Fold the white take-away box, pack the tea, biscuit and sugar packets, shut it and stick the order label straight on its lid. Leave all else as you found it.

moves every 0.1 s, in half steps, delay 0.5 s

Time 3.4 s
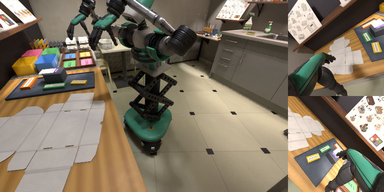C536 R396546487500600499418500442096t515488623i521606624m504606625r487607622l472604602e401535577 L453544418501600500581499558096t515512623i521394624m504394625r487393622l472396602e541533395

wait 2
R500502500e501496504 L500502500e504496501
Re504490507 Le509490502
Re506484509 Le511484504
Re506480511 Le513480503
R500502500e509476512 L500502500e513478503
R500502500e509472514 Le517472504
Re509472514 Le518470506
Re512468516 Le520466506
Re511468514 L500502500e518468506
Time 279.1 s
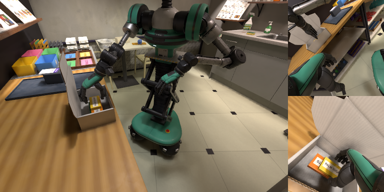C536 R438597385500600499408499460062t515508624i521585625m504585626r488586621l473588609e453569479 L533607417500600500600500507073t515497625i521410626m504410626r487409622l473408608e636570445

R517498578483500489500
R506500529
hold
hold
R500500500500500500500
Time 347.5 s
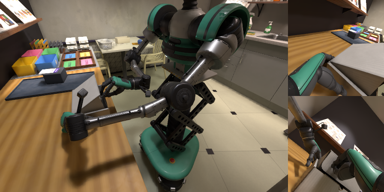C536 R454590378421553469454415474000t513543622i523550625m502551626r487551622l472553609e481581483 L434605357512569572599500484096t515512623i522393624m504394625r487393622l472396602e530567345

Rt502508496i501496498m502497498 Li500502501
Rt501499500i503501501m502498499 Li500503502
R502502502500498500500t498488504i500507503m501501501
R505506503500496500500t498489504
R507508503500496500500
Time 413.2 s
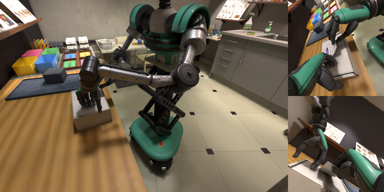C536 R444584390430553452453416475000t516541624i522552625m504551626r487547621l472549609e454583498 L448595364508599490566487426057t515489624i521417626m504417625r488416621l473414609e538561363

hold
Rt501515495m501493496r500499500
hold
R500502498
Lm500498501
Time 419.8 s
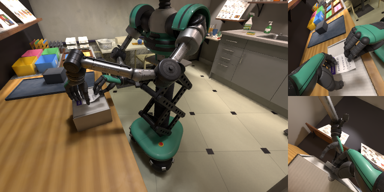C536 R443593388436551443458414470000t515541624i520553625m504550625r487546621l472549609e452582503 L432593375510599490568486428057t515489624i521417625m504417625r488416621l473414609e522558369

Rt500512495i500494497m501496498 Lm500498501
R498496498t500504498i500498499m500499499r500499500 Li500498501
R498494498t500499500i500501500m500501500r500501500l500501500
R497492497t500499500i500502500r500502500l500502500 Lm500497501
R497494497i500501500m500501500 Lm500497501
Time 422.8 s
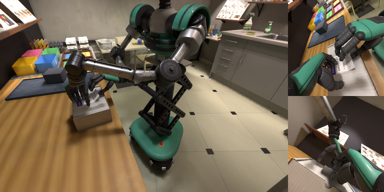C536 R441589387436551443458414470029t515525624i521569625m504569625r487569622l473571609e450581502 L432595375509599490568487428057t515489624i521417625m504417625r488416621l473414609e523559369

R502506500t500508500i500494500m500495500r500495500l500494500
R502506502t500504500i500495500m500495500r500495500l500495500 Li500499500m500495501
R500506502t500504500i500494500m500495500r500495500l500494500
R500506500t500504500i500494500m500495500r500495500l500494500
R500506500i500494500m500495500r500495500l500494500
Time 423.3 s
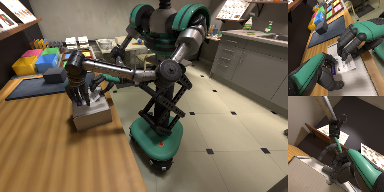C536 R442591388436551443458414470023t515528624i521567626m504566625r487565622l472567609e451581502 L432595375509599490568487428058t515489624i521416625m504418625r488416621l473414609e523559369

Rt500504500i500494500m500495500r500495500
Rt500504500i500495500m500495500 Li500500501
Rt499505500m500496500
R498500498500502500500t500502500i500496499m500499500r500498500l500498500
R499500496500504500500t500508497i500493498m501498499r500496500l500496500
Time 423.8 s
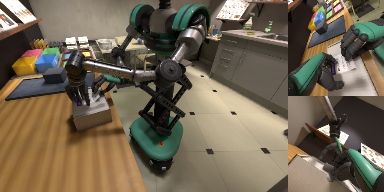C536 R442592389436551443458414470007t515536624i521557626m504557625r487556622l472557610e451582503 L432595375509599490568487428058t515489624i521416625m504417625r488416621l473414609e523559369

R501502494500506500500t501514494i499490496m501497497 Li500501500
R503502493500506500500t502518492i499489495m501496497
R502500491500506498500t502518493i499489496m500496498r501497498 Li500501499
R504500491500508498500r501496498
R504500491500506500500t503517494
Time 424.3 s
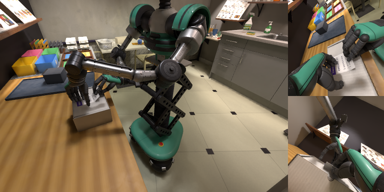C536 R443593389436551443458414471000t515539625i521553626m503552626r487551622l472553610e452582503 L432594375509599491568487428058t515489624i521416626m504417626r488416621l473414609e523559369

hold
hold
Lm500494502
hold
L502510498i499499501
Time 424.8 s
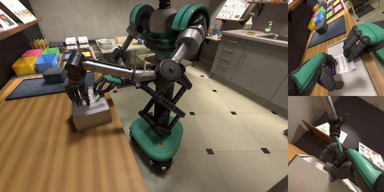C536 R443593388432551447456414474000t515540624i521551626m504551625r487549622l472549610e454583499 L432595375509599490568487428057t515489624i521417625m504418625r488416621l473414609e523559369

L502504498
L502498500
L502490500i500499500
L507486486i501500499
L518488461500504500500m500501499
L530494440m500504499
L535498433m500504499
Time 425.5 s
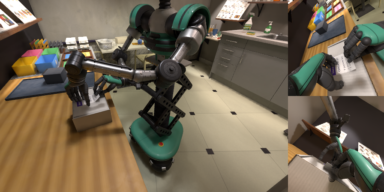C536 R443593387432551448456414474000t515540624i521550626m504551625r487548622l472549610e455583498 L432594375509599490568487428058t515489624i521417626m504417626r488416621l473414609e523559369

L527504445m500503499
L516512468
L508516488
L502516498
R500498500 L500510500
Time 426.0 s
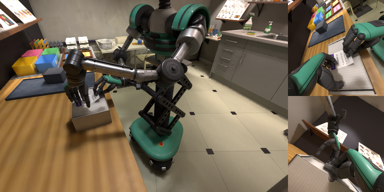C536 R443593387432551448456414474000t515540624i521550626m504551625r488547621l472549610e455583498 L436592368509599490567486427059t515489624i521417625m504414626r488416621l473414609e525557367

R500494500t503518493m500497499
R498490500 Lm500499501
R496486499 L500506500i500500501
R495484497
R493482497
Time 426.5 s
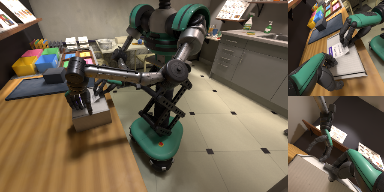C536 R443593387432551448456414474000t515540624i521550626m504551625r488547621l472549610e455583498 L440595360509599490567486427057t515490624i521417625m504417625r488416621l473414609e528557365

R491482498e491490496
R491484498 Li499499500m500498501
R491484498
R491484498
R493484497
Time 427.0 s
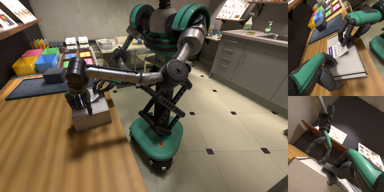C536 R443590387432551448456414474000t516540624i521550626m504551625r488545620l472549610e454583498 L440595360509599490567487427057t515490624i521418626m504418625r488416621l473414609e528558365

R493486495
R493490495 Lm500497501
R495494497
Li500498500
Lm500496500
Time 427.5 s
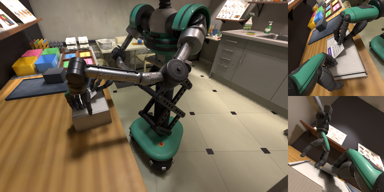C536 R440586386432551448456414474000t516540624i522550626m504551625r488545620l472549610e452581497 L440595360509599490567487427057t515490624i521418626m504418625r488416621l473414609e528557366

R500500500
R502502500500502500500
R504506499500506500500
R508512500500508500500
R513516501500510500500 Lm500497501
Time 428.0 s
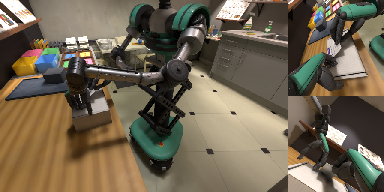C536 R439583385432551448456414474000t516540624i522550626m504551625r488545620l472549610e452580497 L440595360509599490567487427057t515490624i521418626m504418625r488416621l473414609e528557366

R513520501500508500500
R511522504 Li500498499
R509524504
R509522504 Lm500498501
R507520503 Li500501500
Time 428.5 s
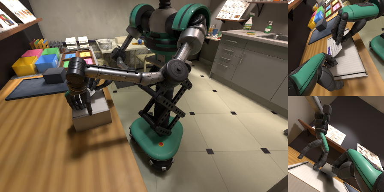C536 R440584385430551450455414475000t516540624i522550626m504551625r488545620l472549610e453581496 L440595360509599490567487427058t515490624i521417626m504417625r488416621l473414609e528557366

R502516502
R502512500
Li500501501
R498504500
hold
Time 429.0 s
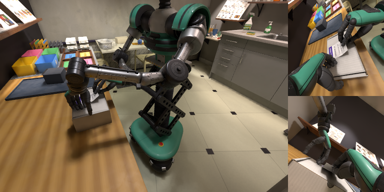C536 R443590386428551452454414477000t516540624i522550626m504551625r488545620l472549610e457584495 L440595360509599490567487427058t515490624i521415625m504417625r488416621l473414609e528557366

hold
L502502500
L502496500m499497501
L500488500
L497482505
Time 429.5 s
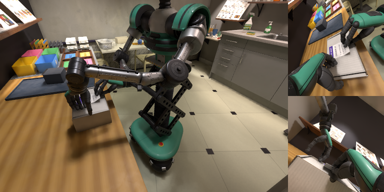C536 R444593387428551453454414477000t516540624i522550626m504551625r488546621l472549610e458584495 L440595360509599490567487427058t515490624i521417625m504417625r488416621l473414609e528557366

L485482528500502500500m501502500
Rm501496498r501497499 L472490551500504500500m501503499
L466498562e474498514
Re495496497 L470502560
L480508539
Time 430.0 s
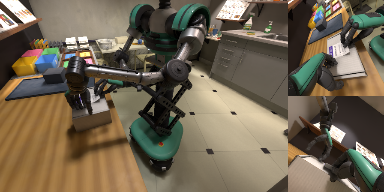C536 R444593387428551453454414477000t516540624i522550626m504551625r488546621l472549610e458584495 L440594360509599490567486427059t515490624i521417626m503415626r488416621l473414609e528557365

L492512518500500500500
L499516504
L500514502
L500512500
R500500500 L500512500
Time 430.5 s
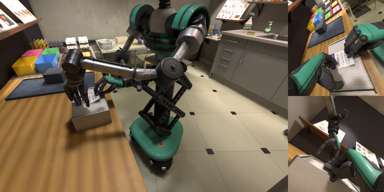C536 R444593387428551453454414477000t516540624i522550626m504551625r488546621l472549610e458584495 L434592371509599490566486426057t515490624i521417626m504417625r488416621l473414609e523556368

L500512498i500499500
Rt502513495i499493497m500498499 Li500498500
R500498498t501505499i500498500m500499500r500499500 Lm500499500
R498494498t500499500i500501500m500501500r500501500 Li500497500
R496492499t500499500i500502501m500502500r500502500l500502500 Li500496500
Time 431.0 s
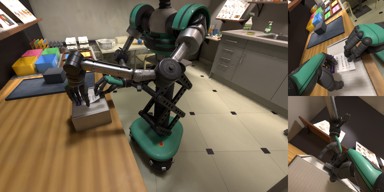C536 R444593387428551453454414477000t516540624i522551626m504551625r488545621l472549610e457584495 L433594374509599490566486426057t515490624i521418626m504417625r488416621l473414609e523558369

R495492497t500502499i500501500m500500499r500500499l500501500 Lm499498501
R495494497t500502499m500501500r500501500 Li500496500
R497494497t500499499i500504500m500502500r500502500l500502500
R496494499t500493500i501514500m500509501r500508500l500512501 Li500495500
R496494499t500498500i500512501m500503501r500508501l500505500
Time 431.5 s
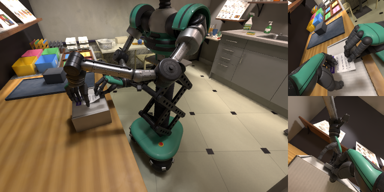C536 R444592387428551453454414477000t516538625i522550626m504551625r488545621l472549610e457584495 L432595374508599491566487426056t515490624i521419625m504418625r488416621l473414609e523558369

R496494499500502500500t500494499i500511499m500506500r500511501l500506499 Lm500498501
R496496499t499489499i499509499m500509500r499514501l501507499 Li500496501
R498498498t499486499m500510500l500512500
Rt499489499r500508500l500510500 Lm499497501
Rt498493499r500504500
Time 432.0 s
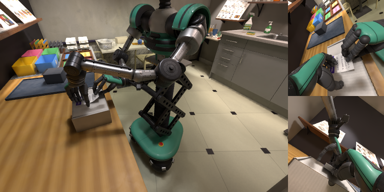C536 R443591386428551452454414477004t516535624i521553626m504555625r488549621l472554610e457583494 L433595374508599490566487426056t515490624i521418625m504418625r488416621l473414609e523558369

Rt498497500
Rt498499500l500501500
Rt499501500
R500500500t499503500
Rt499503500
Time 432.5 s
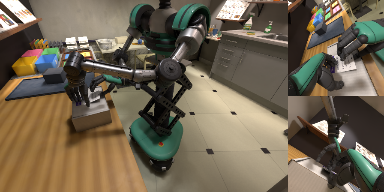C536 R442590386428551453454414478032t516521624i521568625m504567625r487566622l473568609e457583494 L433595374508599491566488426057t515490624i521417626m504417625r488416621l473414609e523558369

Rt499503501 Lm500497501
Rt500503501
R505498503t500504501m500501500
R516494509500498498500t501503500i500499500m500499500r500496500l500496500 Li500497500
R528492517497494497500
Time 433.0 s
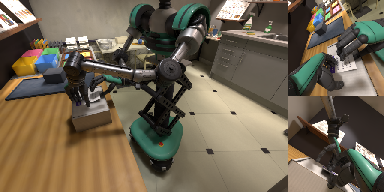C536 R442590386428551453454414478033t515519624i521568625m504567626r488568622l473570609e457583494 L433595374508599491566488426057t515490624i521417626m504417625r488416621l473414609e523558369

R540490524495488497500i501500500m500500499r500499500l500499500 L502512500i500499499
R540486536501478496500t500499499i500502500m500503499r500504500l500504500e474496551
R530484553511460494500t500499500i500503500m500504500r500506500l500506500e445474585 Lm500498500
R514484567521448493500t500498500i500504500m500504501r500505500l500506500e425450618 Li500501500
R500484576523442493500t500498500l500503500e423424637
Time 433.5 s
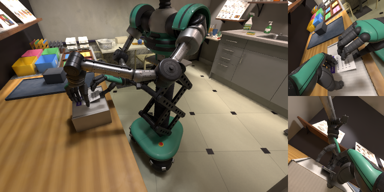C536 R443589387428551453454414477028t515524625i521568625m504568626r488568622l473569609e457583495 L432595374508599491566488426058t515490624i521416626m504417625r488416621l473414609e523558369

R487486584523444493500t501496500i500503500m500503500r500503500l500503500e433402647 L502506498
R471488594519448494500t501496500e454380657 L502500498i500501501m500498501
R460488602517450492500t501495500i500503500m500503500r500504500l500503500 L503492497
R455488608516452490500t500496500 L506486501m500499501
R462490590515462493500l500502500 L521484510m500501500
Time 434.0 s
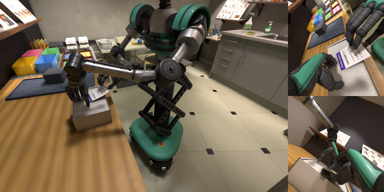C536 R452586397445557439459418461032t515523624i521570625m504570625r488571622l473573609e447579512 L433595374508599491566488426059t515490624i521415625m504416625r488416621l473414609e523558369

R480496549509480496500 L546492523
R493500514 L552504524
L531512512m500501500
R498500498t499500500 L509514502
Rt499501500 L500516500
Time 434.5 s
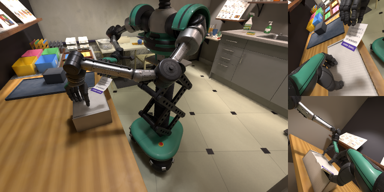C536 R446583422479570432480429432042t516518624i521574625m504574625r488575622l473577609e439549551 L433594374509599490566486426059t515490624i521417626m504415626r488416621l473414609e523558369

L498512500
Rt500502500 L500508500
hold
Li500499500
L500506500m500498500
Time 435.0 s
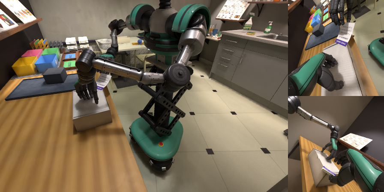C536 R444583428486573433485432428043t515516624i521575625m504575625r487576622l473578609e442542559 L441594378509599490566486426058t515490624i521417626m504417625r488416621l473414609e531562366

L500498500i500498500
L502492500
L504484501
L520484508i500501500
L547492521i500501500m500501500
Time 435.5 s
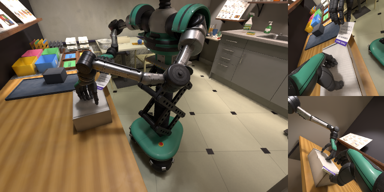C536 R444583428486573433485432428041t515518624i521575625m504575625r487576622l473578609e442542558 L441595378509599490566487426056t515490624i521418626m504418625r488416621l473414609e531562367

L554504523
L534512513
Rt501501500 L509514502
L498516500
L498514500
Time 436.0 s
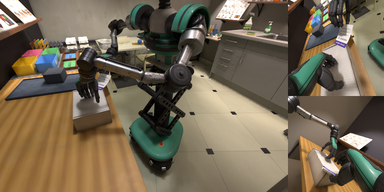C536 R444583428486573433485432428041t515518624i521575625m504575625r487576622l473578609e442542559 L444593379509599490566486426058t515490624i521417626m504416625r488416621l473414609e532562366

hold
L502508500i500499500
Lm500499501
hold
R500500500t499500500 Li500498500m500498501
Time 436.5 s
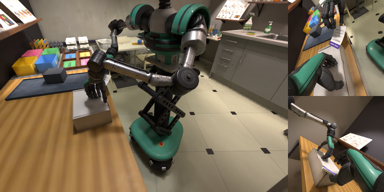C536 R444583428486573433485432428041t515519624i521575625m504575625r487576622l473578609e442542559 L450595382509599490566486426057t515490624i521418625m504418625r488416621l473414609e539565365

hold
hold
R498502502496500501500t500502500i500498500m500498500r500497500l500498500 L500502500m500497501
R499504506492500502500t500503500i500499500m500499500r500494500l500494500 L500498500
R502504508490500502500t501508499i500497500m500498500r500494500 L500492500i500498500
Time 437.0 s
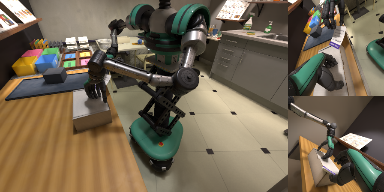C536 R444583428486573433485432428041t516519624i521575625m504575625r487576622l473578609e442542558 L450595382509599490566487426056t515490624i521418625m504418625r488416621l473414609e539565365

R502502508490500502500t501510498i500496499m500498499 L500484500i500501500
R501504506490502502500t501513497i500494499m500497499 L500476500i500501500m500500499
R503504505490502502500t500507498i500497499 L499474496m500501499
R503504505490502502500t500505499i500497500 L493480469
R504504507490502502500t500499500i499500500 L486488442m500501500
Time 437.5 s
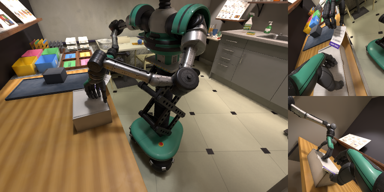C536 R444583429486571431486429431037t515521624i521574625m504573625r487572622l473574609e443543559 L450595382509599490566486426058t515490624i521416625m504417626r488416621l473414609e539565365

R501504506490502502500t500501500i500499500 L482492426
R501506506492502502500t500499500i500501500 L480492425
R501506506492502502500t500502500i500499500 L480492426
R503506505490502502500t500499500i500501500 L483494432
R503504505490502502500t500501500i500499500 L491496457
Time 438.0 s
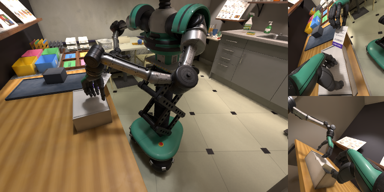C536 R445584431483564425486423437020t516534622i521568624m504571625r488569622l473572609e444544561 L449590377509599490566486426058t515490624i521417625m504416625r488416621l473414609e538563364

R503504505490502502500t500498500i500501500
R503504503494502501500t500501500i500499500 L500498498
R502502502498504500500t500503500i500499500m500499500
Rt500508498i500494499m500494499r500498500l500498500
Ri500494499r500495500l500495500
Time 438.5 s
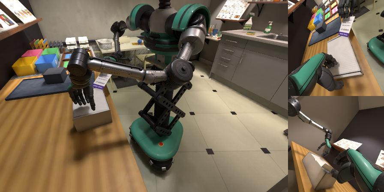C536 R445585432480557420487418444020t516534622i521568624m504571625r488569622l473572609e445546561 L444588359510599490566486426057t515490624i521417625m504417625r488416621l473414609e531556363

R500500500500502500500t500506498i500494499m500495499r500494500l500494500
Ri500496500m500496500r500495500l500495500
R500498500500502500500t500503500l500497500
Ri500498500m500498500r500498500l500497500
Rt500503500i500497500m500497500r500497500l500497500
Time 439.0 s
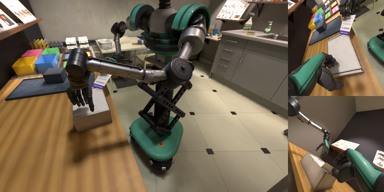C536 R445586432478554419486416448012t516538621i521564624m504567624r488568622l473571609e446547561 L444588358509599490566486426057t515490624i521417625m504417625r488416621l473414609e530555363

Rt500503500r500497500l500497500
Rt500503499i500497499m500497500r500497500l500497500
R500496502t500504499i500497499m500497500r500497500l500497500
R500492502500502500500i500496499r500497500l500497500
R500488500
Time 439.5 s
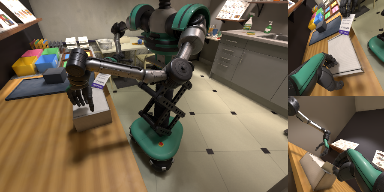C536 R445586432477554419485416448002t516543620i521559623m504562624r488562622l473564609e446548561 L444588358510599490566486426057t515490624i521417625m504417625r488416621l473414609e530556363

R500486500t501504499i500496499m500498499r500498500l500498500
R502484498t501505499m500497499
R501482496i499496499
R500482492500502500500i499495498r500499500l500499500
R500482490t500505498i500494498
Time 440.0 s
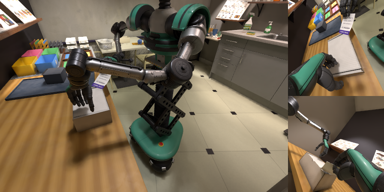C536 R445585433476554419485416448000t516545620i521557624m504558624r488557622l473559609e446547561 L444588358510599490566486426057t515490624i521417625m504417625r488416621l473414609e530556363

R501488494500502500500t500506498i500493498r500499500l500499500
hold
Rm500497499r500499500l500499500
R500500500
R500496498498502500500t501507497m500496499r500499500l500499500
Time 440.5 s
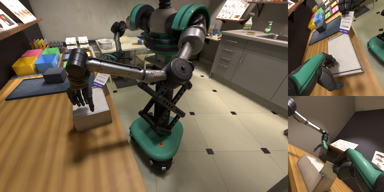C536 R445581431476554420484416448000t516546621i520557624m504557624r488555622l473557609e446546561 L444588358510599490566486426057t515490624i521417625m504417625r488416621l473414609e530556363

R501482484491508504500
R501468467483518506500
R502472442485530505500i500493498m500497499r500499500
R500484422493538504500e491602400
R499494410498544502500t500508497l500499500e499608371
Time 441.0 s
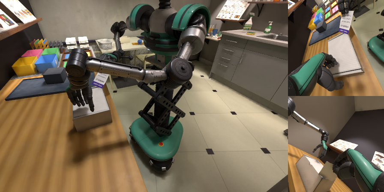C536 R445579431475554420484416448000t516546621i521557624m504557624r488554622l473556609e445547561 L444588358510599490566486426057t515490624i521417625m504417625r488416621l473414609e530556363

R498500406500546502500i499493497
R497504409502544500500
R494504413502540500500m500496499r500499500
R491506418502538500500
R487508421502538498500e542528372
